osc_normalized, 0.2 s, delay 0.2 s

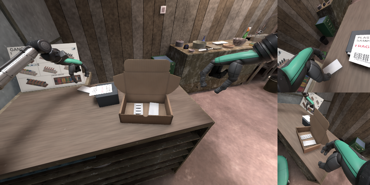R 463 -213 208, -17 19 -97, 74 67 0, 30, tips 15 24 124, 24 69 125, 6 69 125, -10 40 66, -21 39 60. L 630 397 117, -1 0 -100, -95 33 0, 59, tips 15 -10 124, 23 -84 125, 7 -84 125, -10 -40 66, -21 -39 60. Base. Head 6 32. Camera 147 9 422, 77 8 -63, 10 -100 -1

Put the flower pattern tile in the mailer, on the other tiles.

[0.000, 0.000, 0.000, 0.000, 0.000, 0.000, 0.38, 0.000, 0.000, 0.000, 0.000, 0.000, 0.000, 0.000, 0.000, 0.000, 0.000, 0.000, 0.000, 0.000, 0.000, 0.000, 0.007, 0.002, -0.010, -0.001, 0.003, 0.018, -0.23, 0.000, 0.000, 0.000, 0.000, 0.000, 0.000, 0.000, 0.000, 0.000, 0.000, 0.000, 0.000, 0.000, 0.000, 0.000, 0.000, 0.000, 0.000, 0.000, 0.000]
